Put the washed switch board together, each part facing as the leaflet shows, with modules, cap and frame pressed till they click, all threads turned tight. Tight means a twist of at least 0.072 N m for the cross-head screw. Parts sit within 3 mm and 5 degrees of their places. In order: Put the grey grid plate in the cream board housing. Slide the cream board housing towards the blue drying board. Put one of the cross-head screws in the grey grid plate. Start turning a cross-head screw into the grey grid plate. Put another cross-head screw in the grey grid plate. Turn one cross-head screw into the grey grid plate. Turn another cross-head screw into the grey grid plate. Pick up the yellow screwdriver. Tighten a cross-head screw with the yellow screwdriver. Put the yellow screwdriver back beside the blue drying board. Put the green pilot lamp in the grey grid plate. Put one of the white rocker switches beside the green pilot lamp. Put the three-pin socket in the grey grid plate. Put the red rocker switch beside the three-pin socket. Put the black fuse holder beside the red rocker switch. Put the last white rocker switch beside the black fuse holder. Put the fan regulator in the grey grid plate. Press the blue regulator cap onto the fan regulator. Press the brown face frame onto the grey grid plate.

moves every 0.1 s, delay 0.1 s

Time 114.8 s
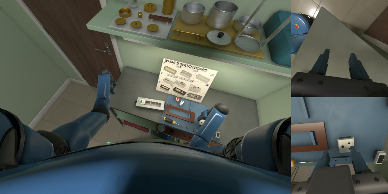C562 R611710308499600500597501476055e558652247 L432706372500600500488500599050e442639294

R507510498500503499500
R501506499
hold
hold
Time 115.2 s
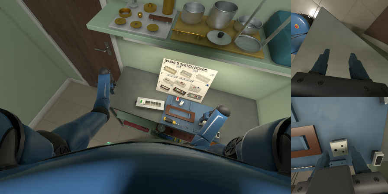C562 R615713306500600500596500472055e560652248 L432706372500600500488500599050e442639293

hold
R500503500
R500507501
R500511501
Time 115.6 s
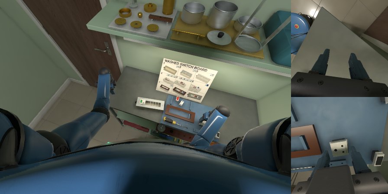C562 R615715307500600500596500472055e560652248 L432706372500600500488500599050e442639294

R501513501
R500511500
R500506500
R500503500
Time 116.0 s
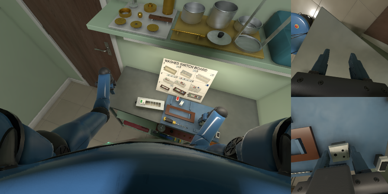C562 R615719307500600500596500472055e560652249 L432706372500600500488500599050e442639293

hold
hold
hold
R500499500500500500475
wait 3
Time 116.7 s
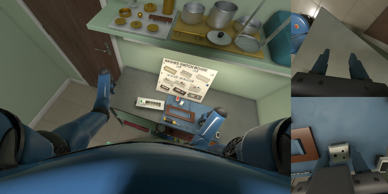C562 R615720307500600500596500472054e560652249 L432706372500600500488500599050e442639294

hold
R500500499
hold
hold
R500500500
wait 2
R500494500
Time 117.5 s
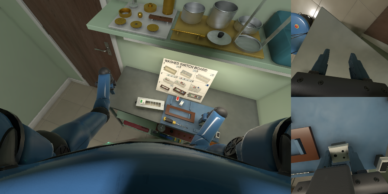C562 R615720307500600500596500472044e560652249 L432706372500600500488500599050e442639294

R499485500
R496473501500502500500
R489465504500504500500
R471473511500511501500
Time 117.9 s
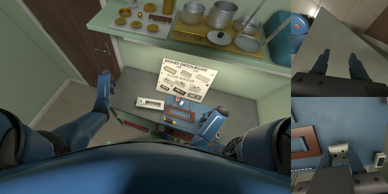C562 R614713307500600500596500470044e560652248 L432706372500600500488500599050e442639293

R453485518499518501500
R445494522499521500500
R443499522500522501500
R443500522501522501500
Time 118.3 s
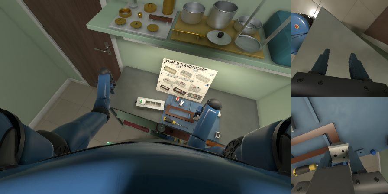C562 R596705314501600499586499449044e556652245 L432706373500600500488500599050e442639294

R443500522501522501500
R443500522501522501500
R442500523501522501500
R442500523500522501500
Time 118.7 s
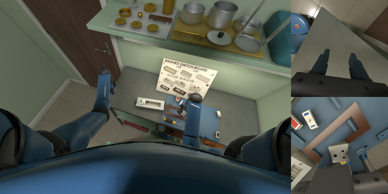C562 R571705324501600500564499423044e556652246 L432706372500600500488500599050e442639294

R442500523500522501500
R442500523500522501500
R442500522501522501500
R443500522501522501500
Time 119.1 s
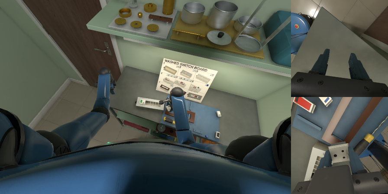C562 R546705334501600500535499406044e554652255 L432706372500600500488500599050e442639294

R443500522500522501500
R446500521500521501500
R451500519501519501500
R460500516501516501500
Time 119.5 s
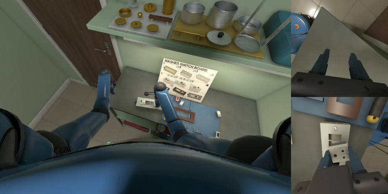C562 R519705344500600500500500400044e545648270 L432706372500600500488500599050e442639294

R468500513500512501500
R479502508500508501500
R489503504500504500500
R496502501500502500500
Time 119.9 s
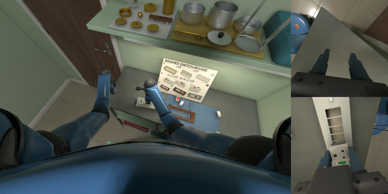C562 R507706349500600500484500401044e541645276 L432706372500600500488500599050e442639293

hold
hold
hold
R500505500
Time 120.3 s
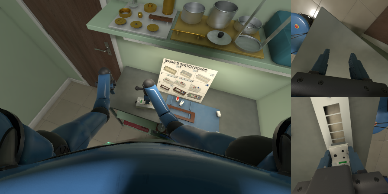C562 R506706349500600500482500402044e540645277 L432706372500600500488500599050e442639294

R501510500
R501510500
R500508500
R500506501
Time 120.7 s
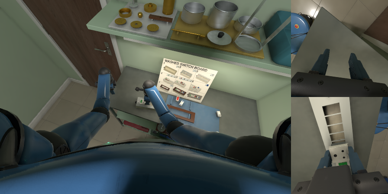C562 R506710349500600500482500402044e540645277 L432706372500600500488500599050e442639293

hold
R500501500
R499501500
hold
R499501499
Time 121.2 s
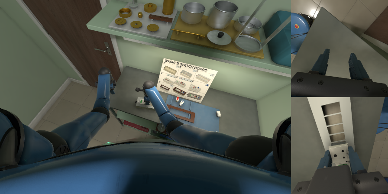C562 R506712349500600500482500402044e540644278 L432706373500600500488500599050e442639294

R500502499
R501503499
hold
hold
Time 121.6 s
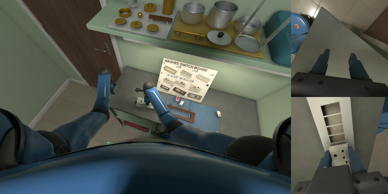C562 R507712349500600500482500402044e540644277 L432706372500600500488500599050e442639293

hold
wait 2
R500503500
R499507500
R499508500
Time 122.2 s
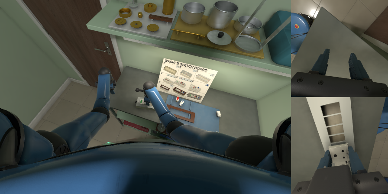C562 R506713349500600500482500402044e540644277 L432706372500600500488500599050e442639294

R500508500
R500507500
R500507500
R500509500
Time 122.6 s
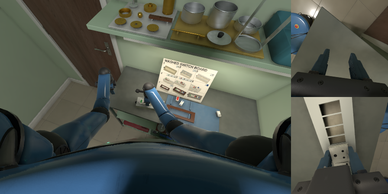C562 R506716349500600500482500402044e540644278 L432706373500600500488500599050e442639294

hold
R500505500
R500501500
hold
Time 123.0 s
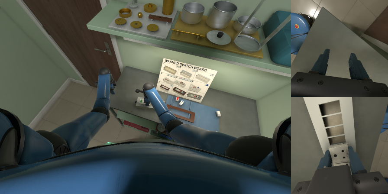C562 R506716350500600500482500402044e539644279 L432706373500600500488500599050e442639294

R500500500
hold
hold
R500500500500500500511
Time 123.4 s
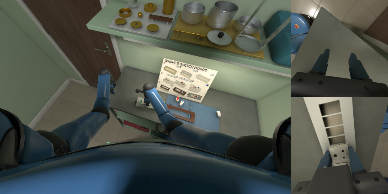C562 R506716349500600500482500402044e540644278 L432706373500600500488500599050e442639294

hold
hold
hold
hold
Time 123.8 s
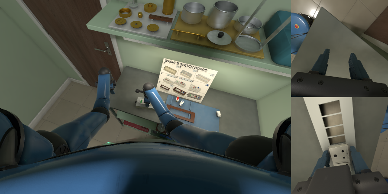C562 R506716349500600500482500402055e540644278 L432706372500600500488500599050e442639294

hold
R500500499
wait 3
R500493500
R502486501
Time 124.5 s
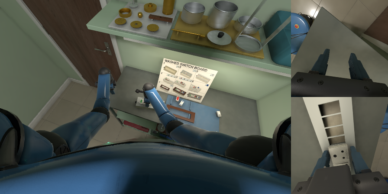C562 R506716349500600500482500402055e540644278 L432706372500600500488500599050e442639294

R513483502500501500500
R528482504500502500500
R544488508500503500500
R556496511500504500500
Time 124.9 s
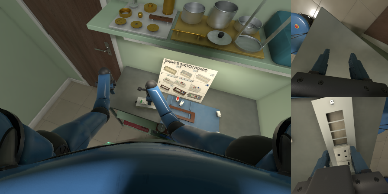C562 R515708351500600501480501402055e545646276 L433706372500600500488500599050e442639294

R560501510500505500500
R560501511500505500500
R560500512500505500500
R559499511500504499500
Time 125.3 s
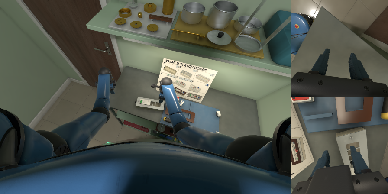C562 R541709356499600500473500404055e552646277 L432706372500600500488500599050e442639293

R556499510500504499500
R551501509500504499500
R541505507500503499500
R530509506500502499500
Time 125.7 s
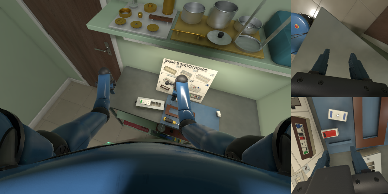C562 R563709360499600500468500405055e558645280 L432706372500600500488500599050e442639294

R516510503
R505509501
hold
hold
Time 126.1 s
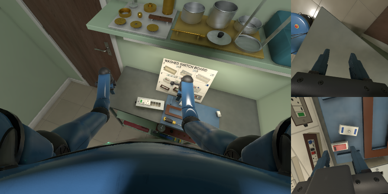C562 R571713361500600500466500406055e561643283 L432706372500600500488500599050e442639293

R500500500
hold
hold
R500503499
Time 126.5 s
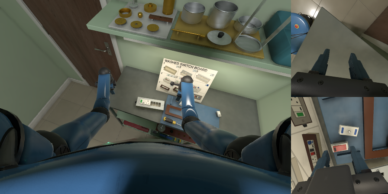C562 R571713361500600500466500406055e561643283 L432706372500600500488500599050e442639294

R499507499
R499511499
R500513499
R500511499
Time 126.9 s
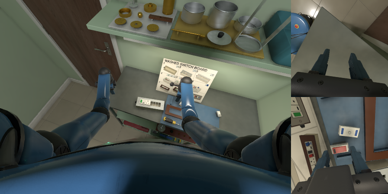C562 R571716361500600500466500406055e561643283 L432706372500600500488500599050e442639294

R500507500
hold
hold
hold
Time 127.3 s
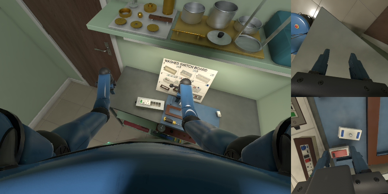C562 R571720361500600500466500406055e561643284 L432706372500600500488500599050e442639293

hold
R500500500500500500475
hold
hold
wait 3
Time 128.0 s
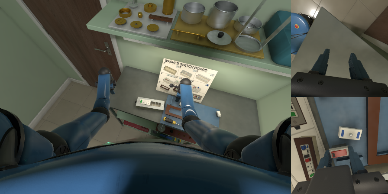C562 R571720361500600500466500406044e561643284 L432706372500600500488500599050e442639293

hold
hold
R500493500
R500484500
R498472499500496500500
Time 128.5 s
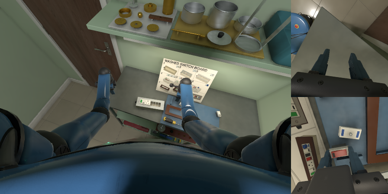C562 R571717361500600500466500406044e561643283 L432706372500600500488500599050e442639293

R494464497500490500500
R485473495500476500500
R477486494499462500500
R474495494499457500500
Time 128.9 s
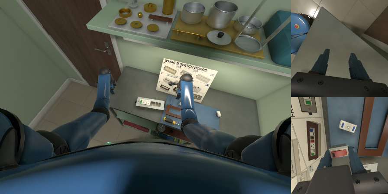C562 R567706360500600501493501400044e559645280 L432706372500600500488500599050e442639294

R474499494500456501500
R474500494500456501500
R475500493500456500500
R475500493500456500500
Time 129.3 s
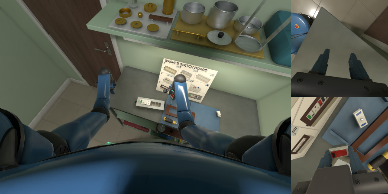C562 R555705357500600500557500418044e556646277 L432706372500600500488500599050e442638293

R474500494500456500500
R474500494499456500500
R474500493499456500500
R475500493500457500500
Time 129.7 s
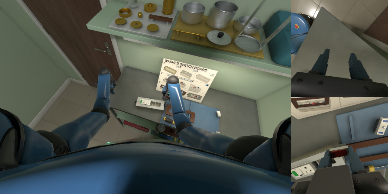C562 R544705354500600499596500473044e552647275 L432706372500600500488500599050e442639294

R475500493500456500500
R474499494500456501500
R474499494500456501500
R475500494500456500500
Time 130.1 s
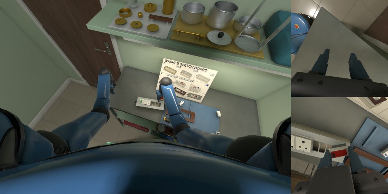C562 R532705351500600500592500539044e549647274 L432706372500600500488500599050e442639294

R475500494500457500500
R476499495500460500500
R479499495500463500500
R482500495500469501500
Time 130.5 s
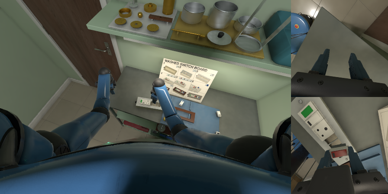C562 R520705348501600500544500590044e546647273 L432706372500600500488500599050e442639293

R486501496500476501500
R491503498500484500500
R495504499500491500500
R498503499
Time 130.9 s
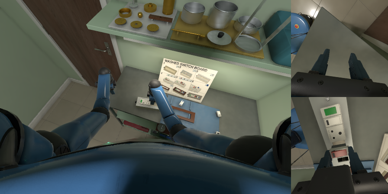C562 R516706348500600500520500598044e544647273 L432706372500600500488500599050e442639294

hold
R500500499500500500500
hold
R500500500
R500504501
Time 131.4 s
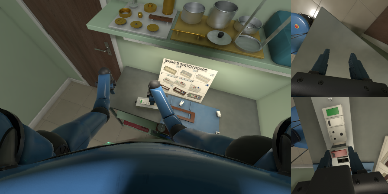C562 R515707347500600500518500598044e544647273 L432706372500600500488500599050e442639294

R500509501
R500510500
R500509500
R501506500
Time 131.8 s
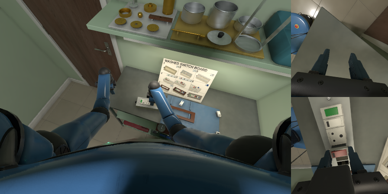C562 R515711348500600500518500598044e544647273 L432706372500600500488500599050e442639293

R501503501
R500501501
R499501500
hold
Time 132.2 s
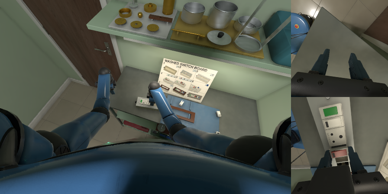C562 R516712348500600500518500598044e544646274 L432706373500600500488500599050e442639294

R499501499
R500501499
R501502499
hold
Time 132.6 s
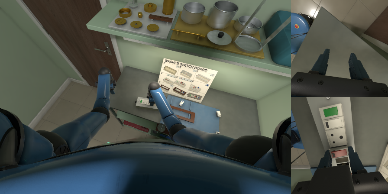C562 R515712347500600500518500598044e544646273 L432706372500600500488500599050e442639293

hold
hold
R501503500
R500507500
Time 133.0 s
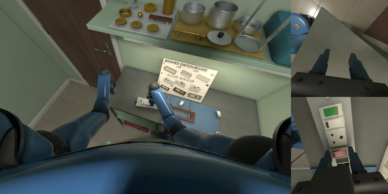C562 R515713348500600500518500598044e544647273 L432706372500600500488500599050e442639294

R500509500
R500510500
R500509500
R501511500
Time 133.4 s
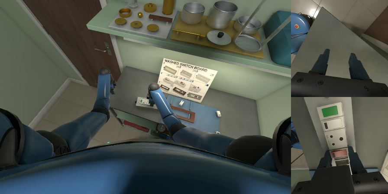C562 R515716348500600500518500598044e544646275 L432706373500600500488500599050e442639294

R501511500
hold
R501505500
R501501500
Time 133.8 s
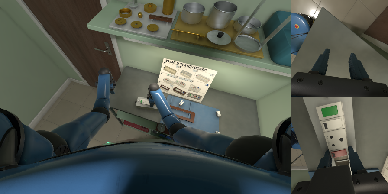C562 R515717349500600500518500598044e544646275 L432706373500600500488500599050e442639294

R500500500
hold
hold
hold
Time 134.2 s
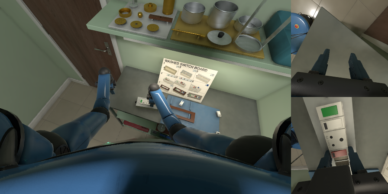C562 R515716348500600500518500598044e544646274 L432706372500600500488500599050e442639293

R500500500500500500511
hold
hold
hold
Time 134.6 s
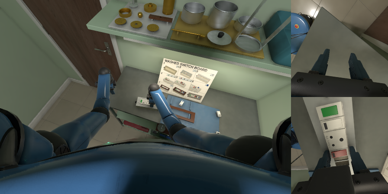C562 R515717348500600500518500598055e544646274 L432706372500600500488500599050e442639293

hold
hold
R500493500
R502486499
R514482493
